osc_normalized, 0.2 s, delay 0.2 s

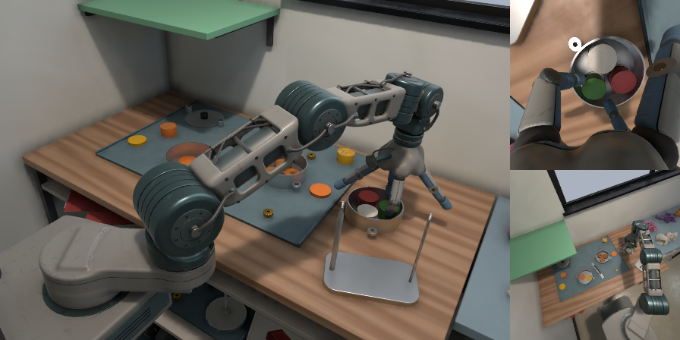R 635 -345 58, -1 3 -100, 94 33 0, 54, tips 0 -36 158, 123 0 139, 0 37 158, -123 0 139. Base. Camera -223 -524 667, 70 46 -55, 56 -83 2

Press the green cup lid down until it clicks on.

[0.000, 0.000, 0.000, 0.000, 0.000, 0.000, 0.33, 0.000, 0.000, 0.000, 0.000, 0.000, 0.000, 0.000, 0.000, 0.000, 0.000, 0.000, 0.000, 0.000, 0.000, 0.000]
